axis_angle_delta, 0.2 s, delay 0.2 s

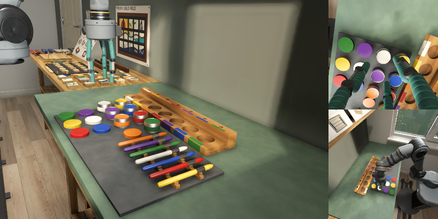R 514 136 942, 2 0 -100, 52 85 1, 62. Base. Camera 183 -732 1158, 54 77 -34, 83 -56 5

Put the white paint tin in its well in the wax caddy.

position: 0.0 0.0 -3.0
